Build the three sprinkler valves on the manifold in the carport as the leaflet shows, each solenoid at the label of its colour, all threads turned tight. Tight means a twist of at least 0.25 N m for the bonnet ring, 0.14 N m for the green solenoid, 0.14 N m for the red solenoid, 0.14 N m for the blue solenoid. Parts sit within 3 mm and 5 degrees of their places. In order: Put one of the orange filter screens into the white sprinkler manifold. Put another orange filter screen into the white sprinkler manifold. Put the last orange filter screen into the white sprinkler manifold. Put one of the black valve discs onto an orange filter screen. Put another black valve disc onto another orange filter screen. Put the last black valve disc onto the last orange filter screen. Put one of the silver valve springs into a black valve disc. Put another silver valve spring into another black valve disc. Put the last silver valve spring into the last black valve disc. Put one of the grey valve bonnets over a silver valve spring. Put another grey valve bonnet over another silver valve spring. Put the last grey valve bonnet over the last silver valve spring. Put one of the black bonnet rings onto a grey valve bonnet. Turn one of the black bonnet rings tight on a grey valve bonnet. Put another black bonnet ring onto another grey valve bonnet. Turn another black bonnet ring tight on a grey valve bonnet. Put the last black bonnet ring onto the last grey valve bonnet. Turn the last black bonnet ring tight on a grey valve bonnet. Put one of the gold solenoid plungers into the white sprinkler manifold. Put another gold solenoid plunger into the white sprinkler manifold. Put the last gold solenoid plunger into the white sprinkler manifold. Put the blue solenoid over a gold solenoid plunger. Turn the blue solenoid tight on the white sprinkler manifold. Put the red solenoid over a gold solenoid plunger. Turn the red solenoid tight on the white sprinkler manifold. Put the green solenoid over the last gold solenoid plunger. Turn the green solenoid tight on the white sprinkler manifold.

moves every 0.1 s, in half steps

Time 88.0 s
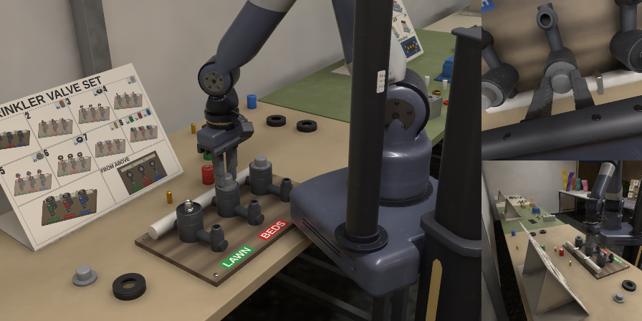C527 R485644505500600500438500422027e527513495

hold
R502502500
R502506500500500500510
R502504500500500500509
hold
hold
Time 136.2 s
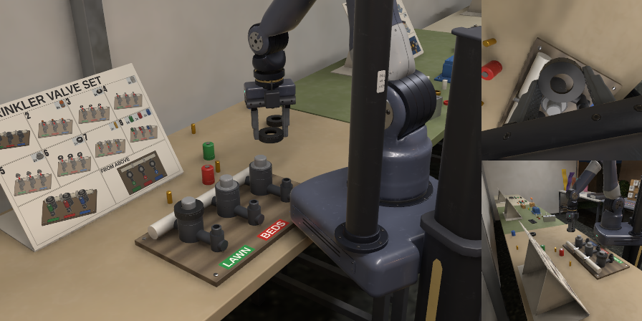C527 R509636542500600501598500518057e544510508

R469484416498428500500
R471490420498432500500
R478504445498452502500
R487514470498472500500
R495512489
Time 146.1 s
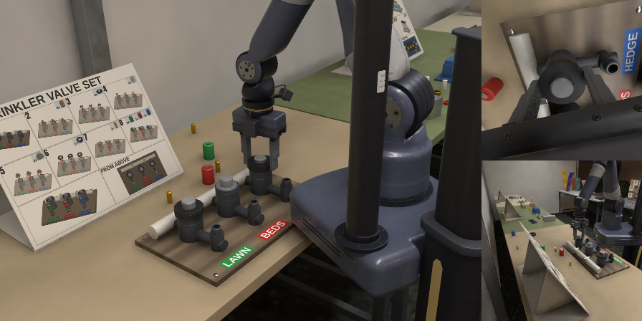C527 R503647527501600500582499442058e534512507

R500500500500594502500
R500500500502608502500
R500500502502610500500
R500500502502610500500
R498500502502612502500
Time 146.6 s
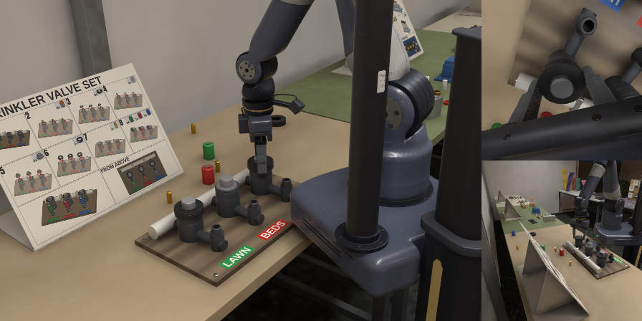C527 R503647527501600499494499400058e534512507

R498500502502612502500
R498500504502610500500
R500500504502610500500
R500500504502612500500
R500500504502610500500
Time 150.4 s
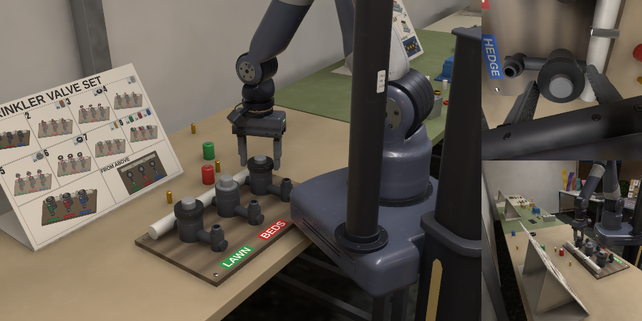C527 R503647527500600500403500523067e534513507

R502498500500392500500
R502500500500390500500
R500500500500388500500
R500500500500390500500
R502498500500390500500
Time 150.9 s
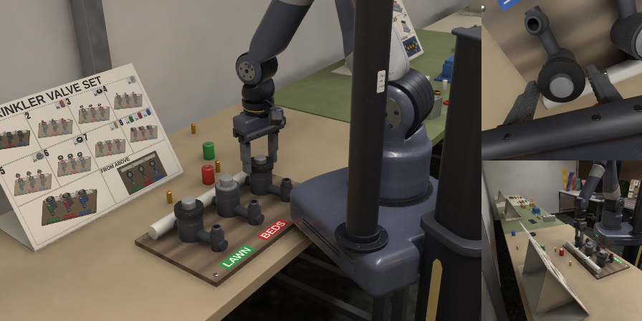C527 R503647527500600500431500428067e534513507

R502498500500390500500
R502500500500390500500
R502500500502388500500
R502500500502390500500
R502498500500392500500
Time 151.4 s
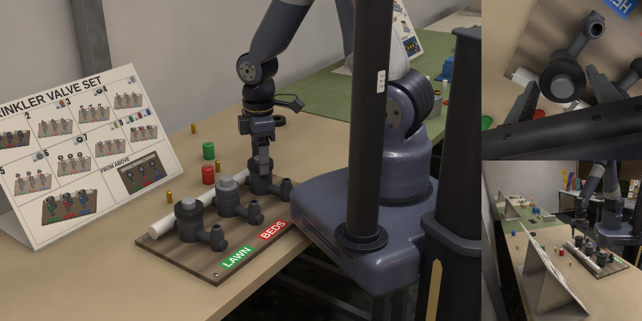C527 R503647527500600500528500404067e534512507

R500498500500390500500
R500500500500390500500
R502500500500400500500
R502500500500442500500
R502498500
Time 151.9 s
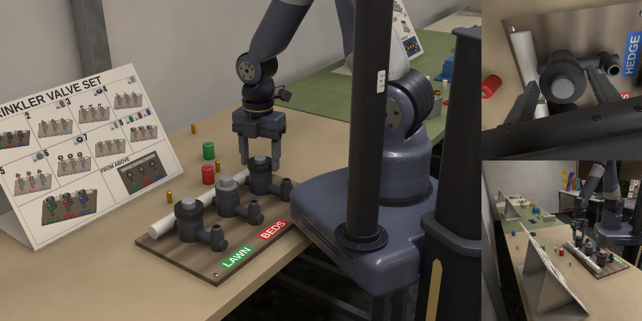C527 R503647527500600499588500452067e534513507

hold
R502500500502500500483
R502500500
hold
R500498500500502500500
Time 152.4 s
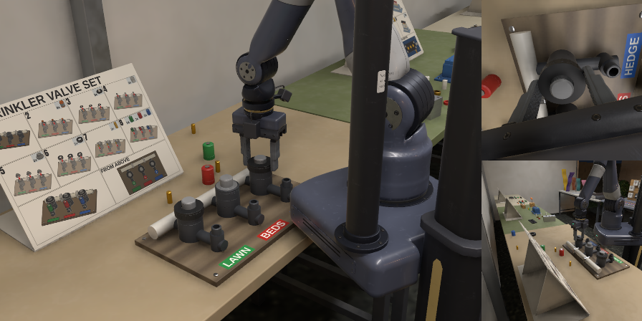C527 R503647527500600500588500452058e534513507

R500498500500512500500
R500498500500550502500
R500498500500590502500
R500498502500608500500
R500498502500608502500
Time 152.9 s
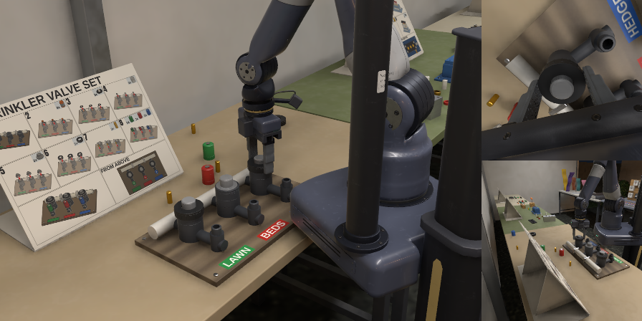C527 R503647527501600500538500408058e534513507

R500498502500610502500
R500498502500610502500
R500498502500612500500
R500498502500612500500
R500498502500610502500
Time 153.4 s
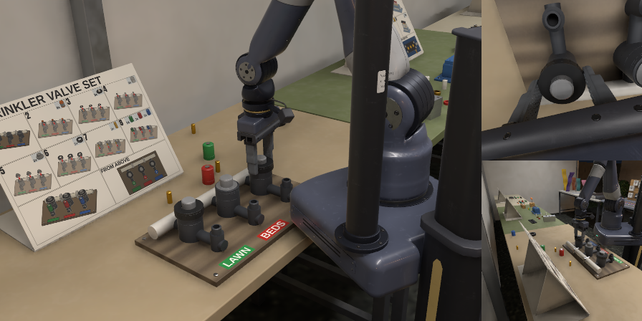C527 R503647527501600500439500420058e534513507

R500498504502610502500
R500498504502610502500
R500498504500610502500
R500498504500612500500
R500498504502612500500
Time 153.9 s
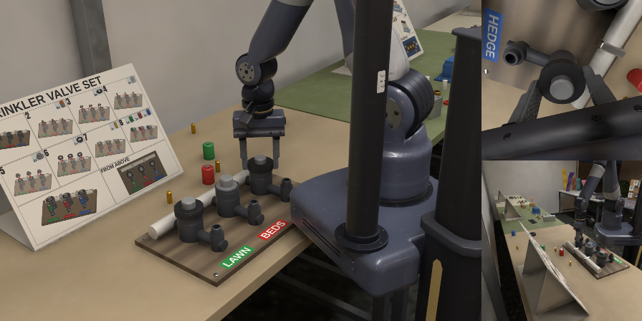C527 R503648527501600499401501513058e534513507

R502498504502608502500
R502498504502610502500
R502498504500612500500
R502498504500612500500
R502498504502610500500
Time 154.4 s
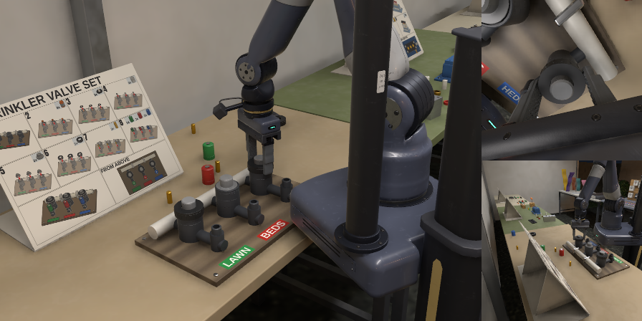C527 R503648527500600499461501592058e533513507

R502498504502610500500
R502498502500610500500
R502498502502598500500
R502498502502560500500
hold
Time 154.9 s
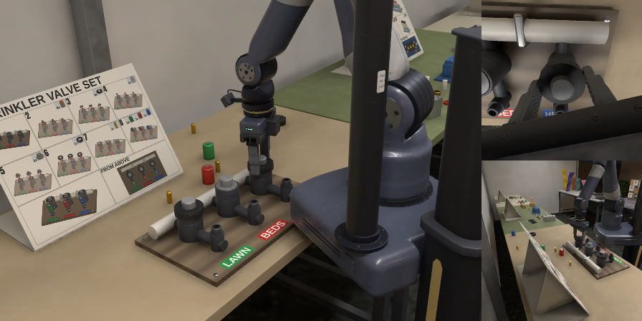C527 R503648527500600499537500593058e533513507

hold
R502498502502500500510
R502498502502500500509
hold
R504500500500480500500
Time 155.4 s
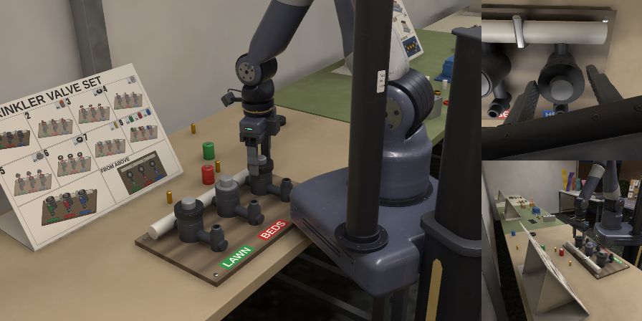C527 R503648527500600500536500593067e533513507

R502500500500448500500
R502500500500420500500
R502498498500402500500
R502498498500392500500
R502500500500390500500
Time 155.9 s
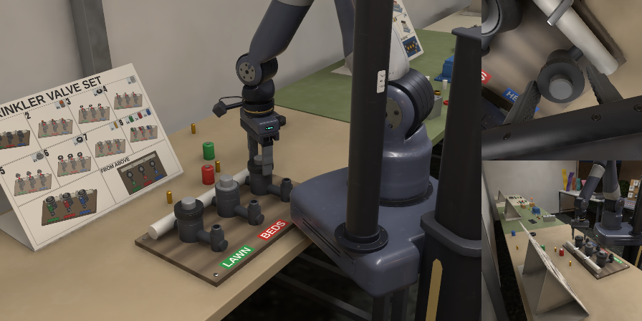C527 R503648527500600500454500589067e534513507

R502500500500390500500
R502500500500390500500
R502498500500390500500
R502498500500388500500
R500498500500388500500
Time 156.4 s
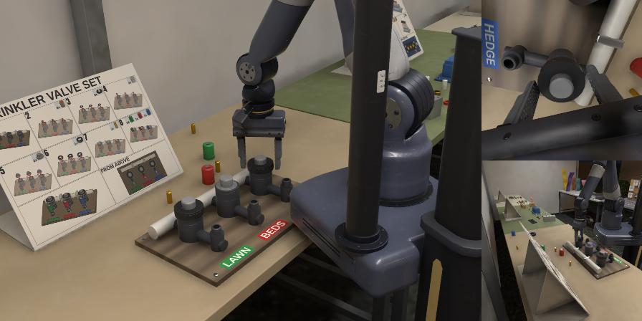C527 R503648527500600500400500505067e534513507

R500500500500390500500
R502500500500390500500
R502500500500390500500
R502500500500390500500
R502498500502390500500
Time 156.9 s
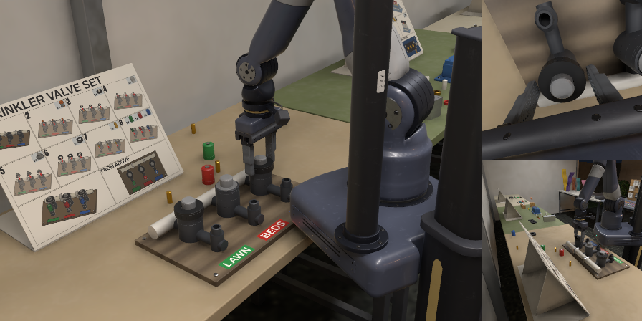C527 R503648527500600500446500416067e534513508

R502498500502392500500
R502500500500392498500
R502500500500388498500
R500498500500390500500
R502498500500398500500
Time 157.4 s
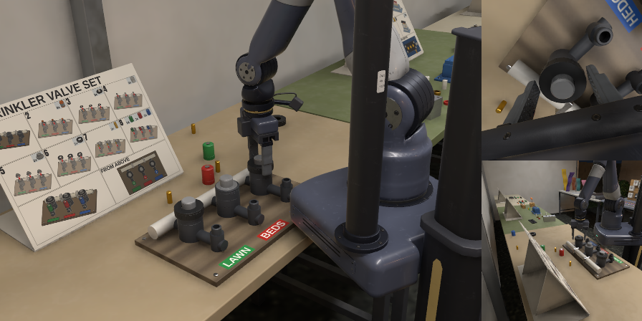C527 R503648527500600500544500410067e534513507

R502500500500412500500
R502500500500440500500
hold
R502498500500496500500
R502500500500500500483
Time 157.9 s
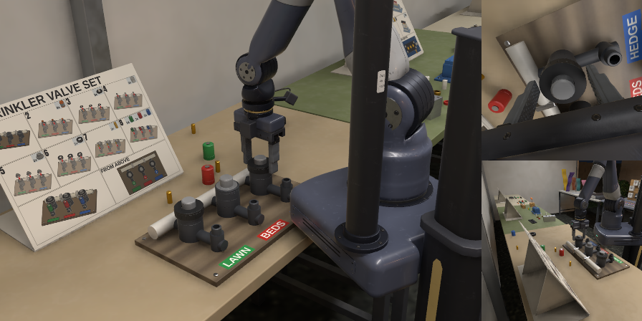C527 R503648527500600500573500431067e534513507

hold
hold
hold
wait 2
R500498500500524502500
R500498500500552502500
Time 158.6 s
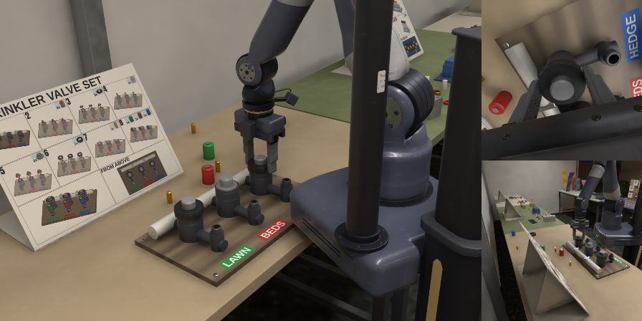C527 R503648527501600500568499426058e533513507

R500498500500580500500
R500498502500600500500
R498498502502608502500
R498498502502610502500
R498498502502612502500
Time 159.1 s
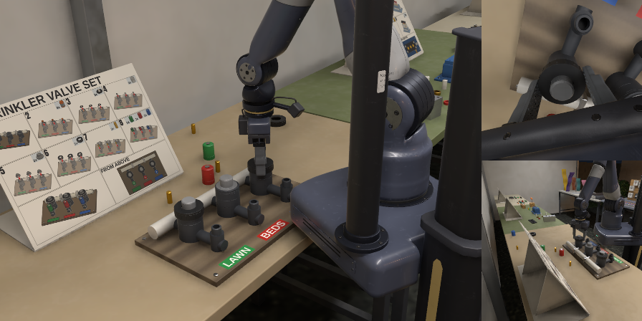C527 R503648527501600499484500401058e533513507

R498498504502612500500
R500498504502610500500
R500498504502612502500
R500498504502610500500
R500498504502610500500
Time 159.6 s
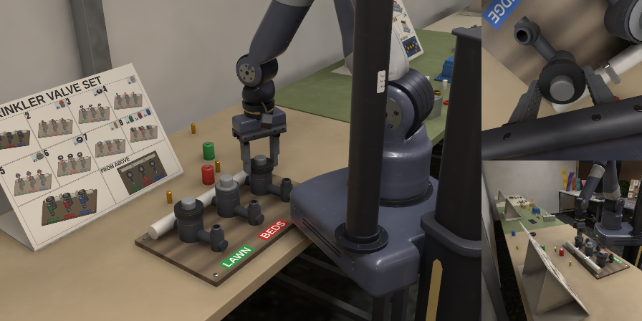C527 R503648527500600499406500465058e533513507

R500498504502610500500
R500498504502612500500
R502498504500612500500
R502498504500612500500
R502498504500610500500
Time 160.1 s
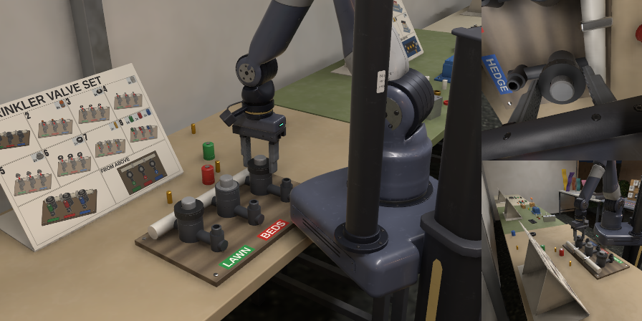C527 R503648527500600499423500564058e533513508

R502498504502606500500
R504498504500588500500
R504498504500566500500
R504498502500542500500
R504498502500524500500
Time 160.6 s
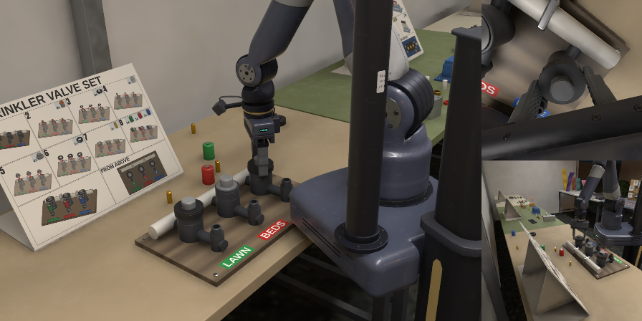C527 R503648527500600500485500599058e533513508

R504498502500518500500
R504498502500516500500
R504498502500514500500
R504498502500514500500
R504498502500516500500
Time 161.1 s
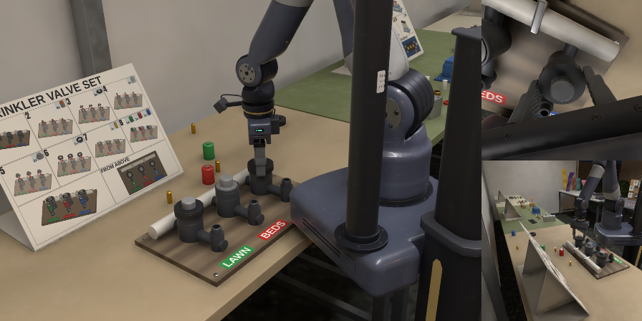C527 R503648527500600500500500600058e533513508

R504498502500516500500
R504498502500516500500
R504498502500516500500
R504498502500514500500
R502500500500496500500
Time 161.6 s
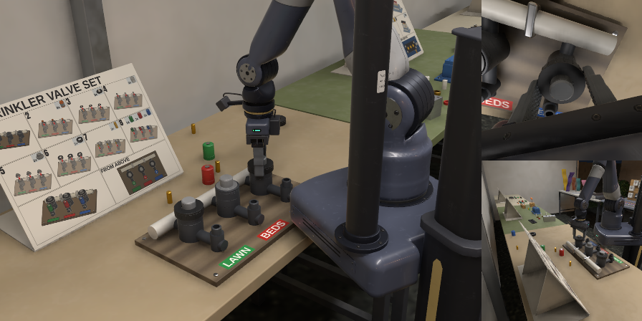C527 R503648527500600500512500599058e533513508

hold
R500500500500496500490
hold
hold
R500500502500504500500
R500500502500508500500
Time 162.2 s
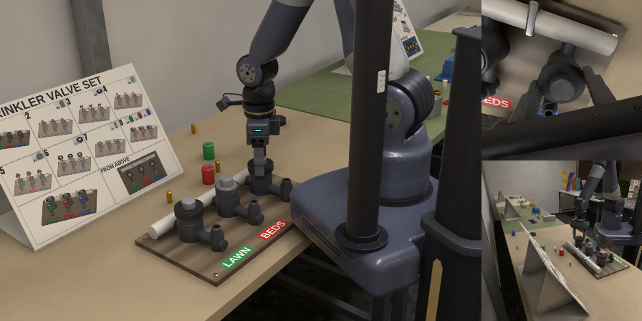C527 R503648527500600500510500599058e533513508

hold
hold
R500500500500502500510
R500500500500502500509
R502500500
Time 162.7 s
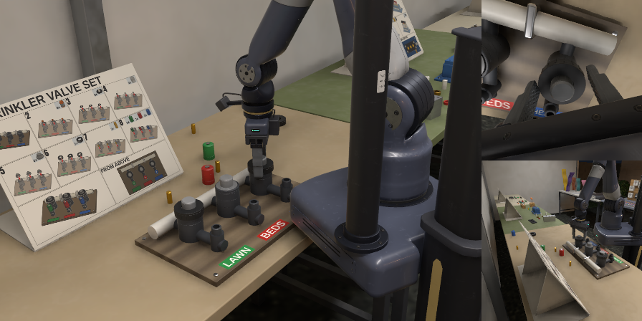C527 R503648527500600500513500599067e533513508

hold
R502496500
R502478500
R504458502
R506442517502490502500
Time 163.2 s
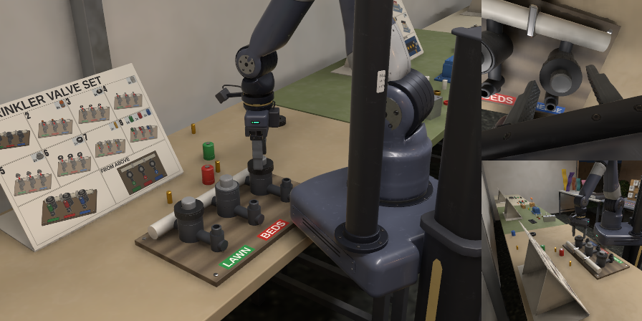C527 R503642528500600500512500599067e537511505

R508440535500474500500
R511466566500454500500
R512498592500436500508
R514512604500428498500
R516514604502428498500
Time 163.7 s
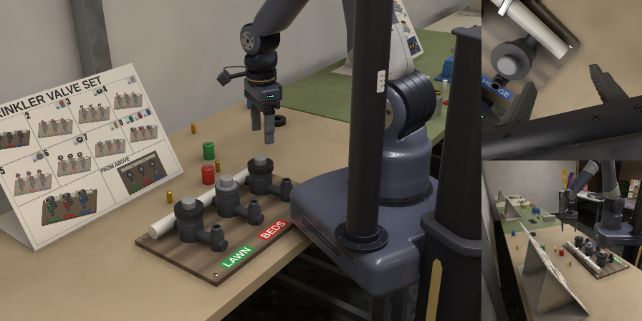C527 R505638549500600499461500592075e541511511

R516518604502426500500
R515520600502426500500
R515520602502426498500
R517520602502426498492
R517520602500426500500
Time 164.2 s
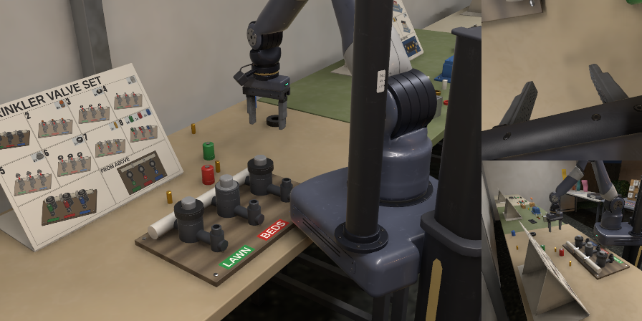C527 R508643578500600500411500545070e538520529

R515520600500428500500
R515518600502428500500
R515518600502426500500
R515518600502426500500
R515520600502428500500
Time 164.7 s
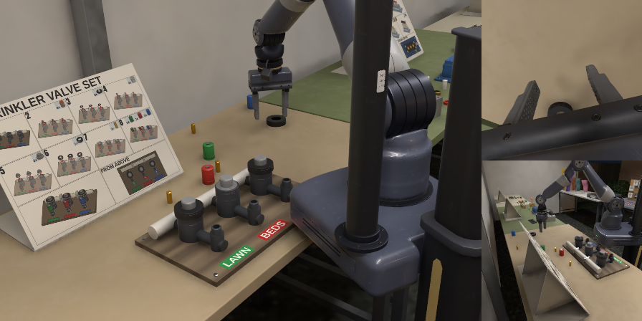C527 R511649606500600499403499478067e538533546

R515520602502426500500
R515520598502428500500
R514520592502432500500
R513522584502438498508
R510524555502458498500
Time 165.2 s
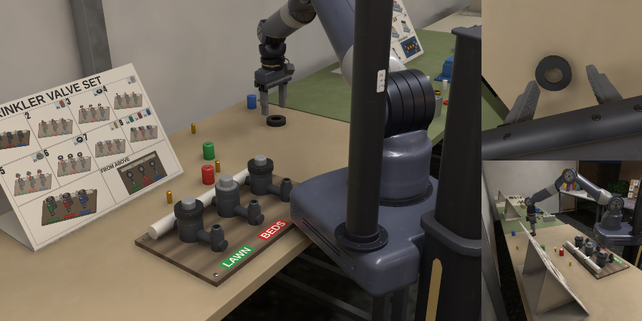C527 R514655631500600499434500425067e539552562

R505522527502478500500
R501514508
hold
hold
R502498498500500500500
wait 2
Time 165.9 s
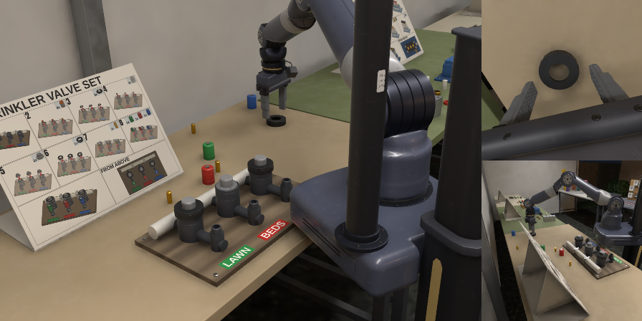C527 R515658633500600500439500421075e539556564

R500498500
hold
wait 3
R502498496
hold
hold
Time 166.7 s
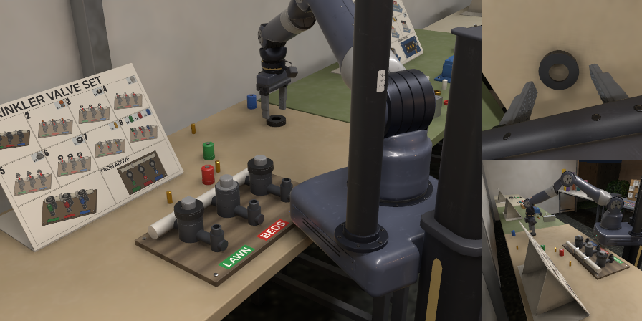C527 R515658633500600500439500421075e539556564

hold
R504508498
R506518499500502500500
R506524499
R504524498
R504520498
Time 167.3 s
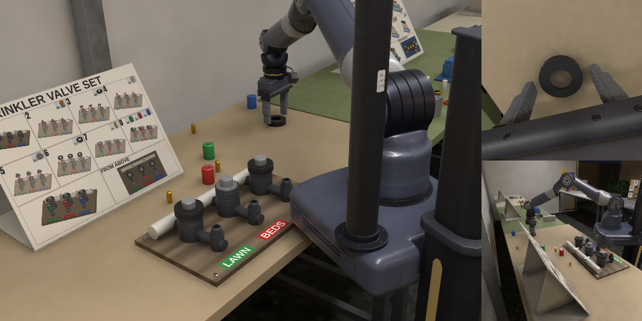C527 R516663633500600500438500422075e539559565

R502514498500500500475
R500506498
hold
hold
hold
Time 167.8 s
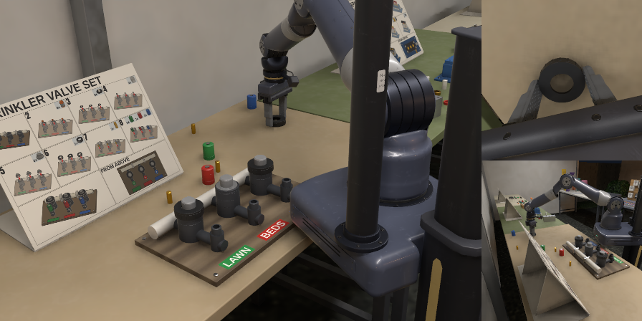C527 R516665633500600500438500422058e539560566

hold
R502496498
R501478494
R498458486502494500500
R489454454502466500500
R479460421500438500500
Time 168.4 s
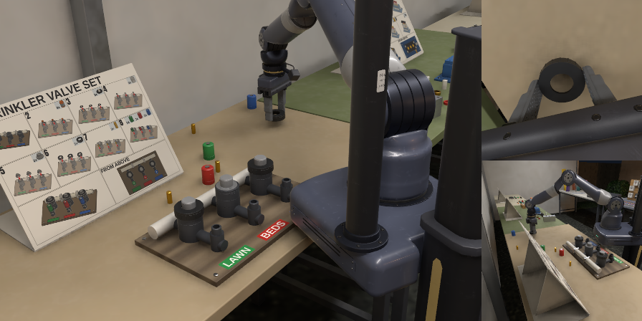C527 R515658629500600501447500415058e539552562

R473468400498424500500
R473472396498420498500
R475474397500422500500
R474474394500422500500
R473474396498422500500
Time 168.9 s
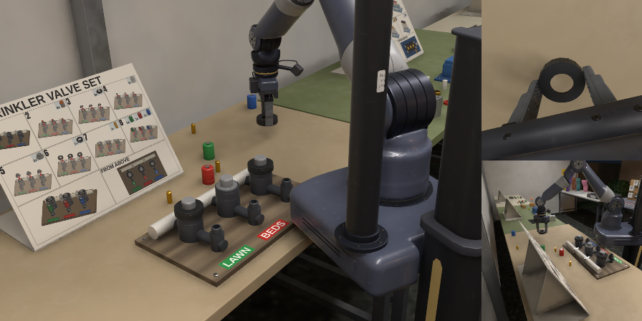C527 R508651601500600501518501402058e536533546

R473474396498422500500
R475474397498422500500
R473472396500422500500
R473474396500422500500
R473474396498422500500
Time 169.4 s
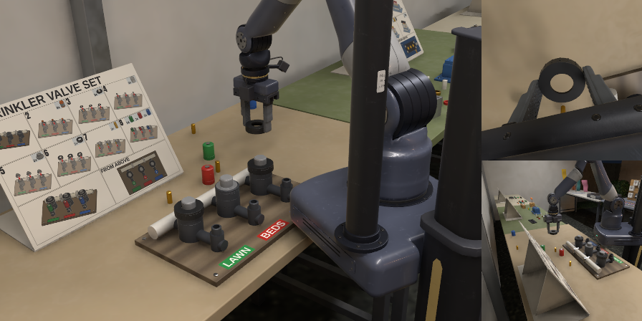C527 R501644572500600501580500440058e534521528

R473474396498422500500
R473474396500422500500
R474476394500422500500
R474478394498422500500
R474482394498420500500
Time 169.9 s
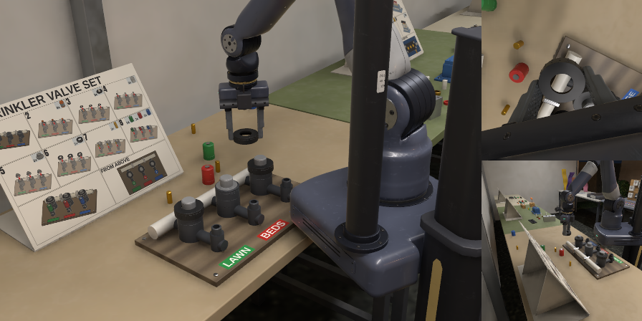C527 R494637543500600501599500511058e536513510

R474486394498422500500
R472490392498422500500
R471490396498424500500
R473492398498426502500
R474496405498430502500
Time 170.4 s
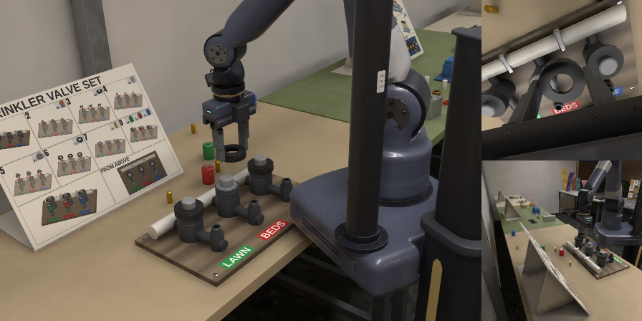C527 R487634515500600500566499575058e537510497

R482508432500450500500
R490518465500474500500
R495514487498490500500
hold
R500498502500500502500
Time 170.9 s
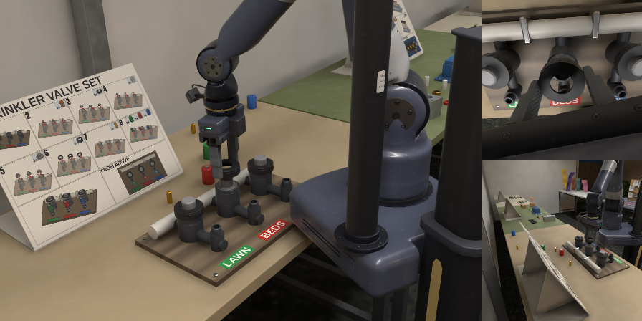C527 R485637505501600500545500589058e534510494

hold
R502500500
hold
R502508502
R502518504
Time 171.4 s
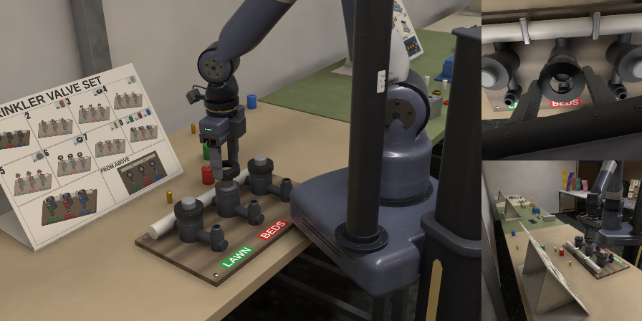C527 R485638505500600500545500589058e533511494

R502526502
R502530500
R502526500
R502518500
R502512500
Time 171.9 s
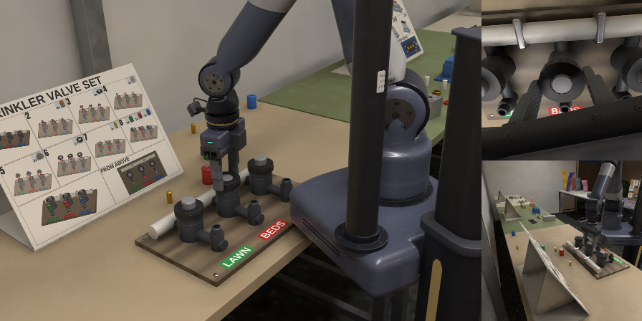C527 R485645505500600500545500589058e527513495

R502510500
hold
hold
R502500500
R502498500
hold
R500498500
R500500500
R500502500
hold
hold
R500504500
hold
hold
R500500500
R500498500
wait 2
R500500498
R500502498
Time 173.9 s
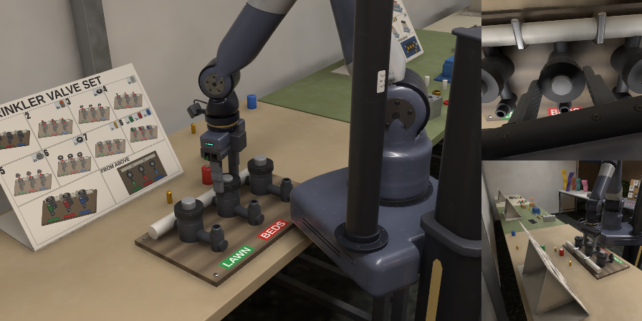C527 R485645505500600501545499589058e526514495

hold
hold
R500504498
hold
hold
R500500500
R500498500
hold
R500498498
R500500498
R500502498
hold
hold
R500504498
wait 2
R500496498
R500484498
R500470498
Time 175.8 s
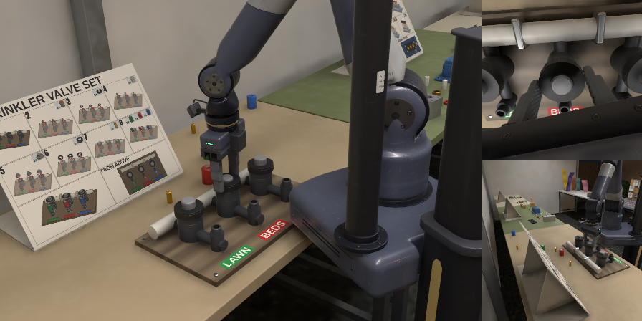C527 R485645505500600500545500589059e527514495

R502456500
R502456500
R504472500
R500486500
hold
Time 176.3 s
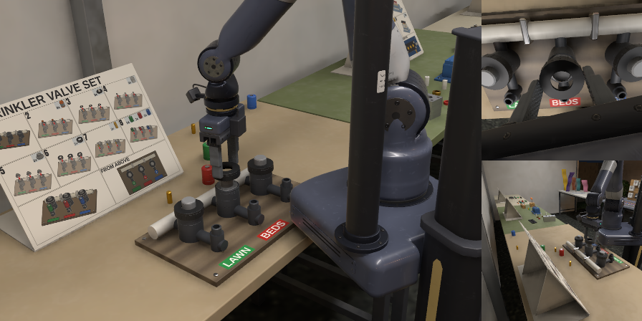C527 R485637505500600500545500589058e534510494

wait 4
R504500502
hold
R502498502
hold
hold
R502512500
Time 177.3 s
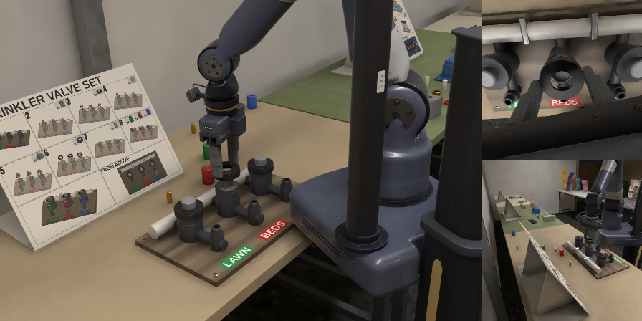C527 R485637505500600500545500589058e534510494

R502524500
R502528500
R502524500
R502518500
R502514500
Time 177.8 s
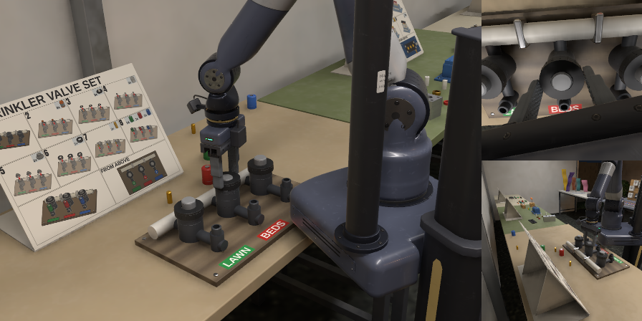C527 R485643505500600500545500589058e528513495

hold
hold
R502504502500546500500
R502504502500590500500
R502504502500606500500
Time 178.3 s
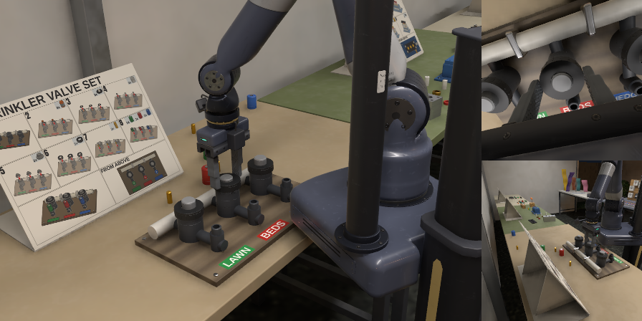C527 R485644505500600500572500570058e528513495

R502504502500610500500
R502504502500612502500
R502504502500612502500
R500504502500614502500
R500504502500612502500
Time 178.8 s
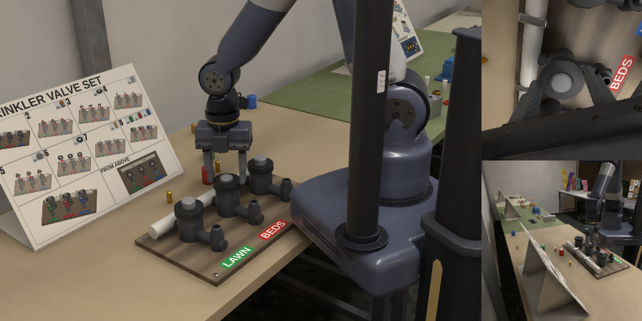C527 R485644505500600500596500473058e528513495

R500504502500610502500
R500504502500612502500
R500504502500614502500
R500504502500614502500
R500504502500612502500
